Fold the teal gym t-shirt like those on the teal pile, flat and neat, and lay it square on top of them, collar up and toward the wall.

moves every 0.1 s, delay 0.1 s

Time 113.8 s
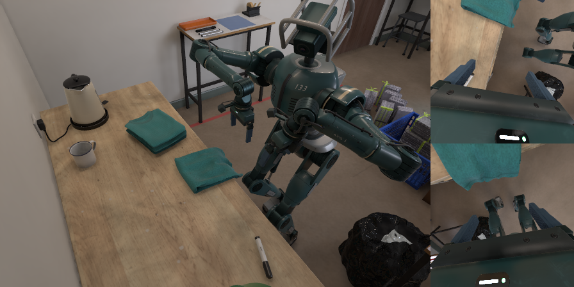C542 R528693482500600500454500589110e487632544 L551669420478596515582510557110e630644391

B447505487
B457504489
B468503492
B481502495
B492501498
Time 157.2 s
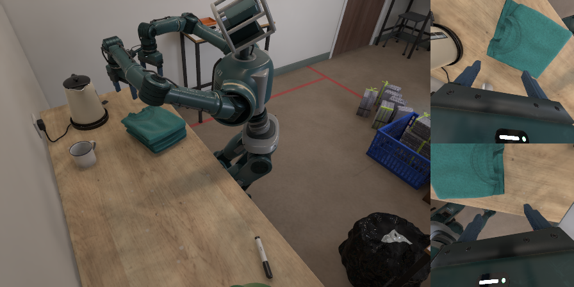C542 R427667549495600495417499555090e466629615 L407666510501600505584502446089e451622449

R521483509501491502500 L525483482501491502500
R521485509501491502509 L525485482501491502508e519494476
R521487509502491502500 L524488482501492502500e520495476
R521488508502492502504 L523490483501493501504e519498477
R519490508501493502500 L522492484501493501500
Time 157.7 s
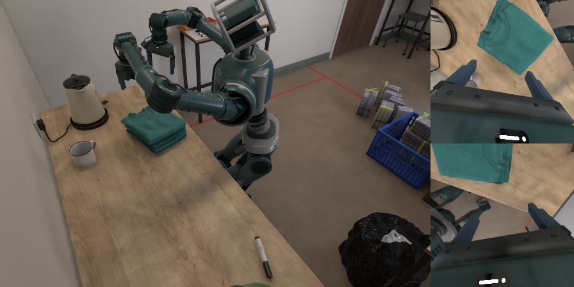C542 R438659554491600497409493541110e471625621 L420659501495600508591508460109e461619435

R517492508501494502500 L520493486501494501500
R515494506501494501500 L517495488501495501500
R512496505501495500500 L513497490501496501500
R507498503 L507499494
hold
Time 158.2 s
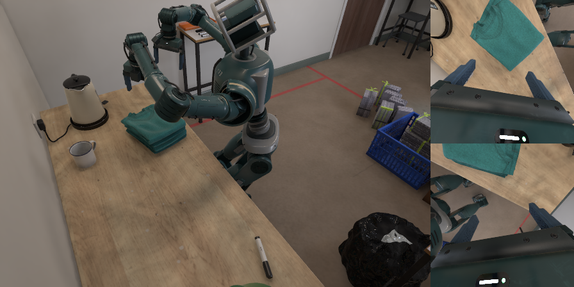C542 R446656557489599498405490531110e475623626 L429656494492599510594511469110e468620426

L500500500
L500500500
hold
hold
hold
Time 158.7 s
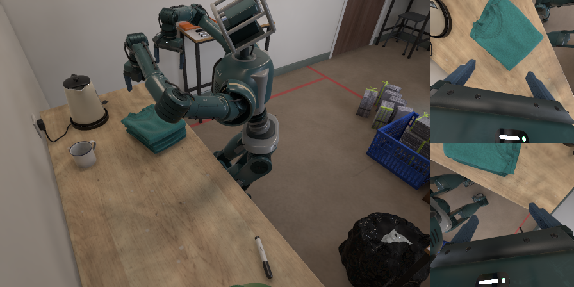C542 R446656557489599498405491531110e475623627 L429656494492599509594510469110e469621425

hold
hold
hold
hold
hold
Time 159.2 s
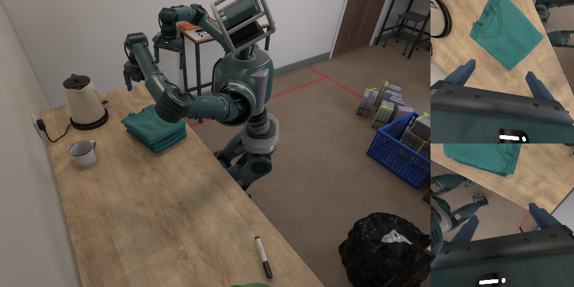C542 R446656557489599498405491531110e475623627 L429656494492599509594510469110e469621425

done
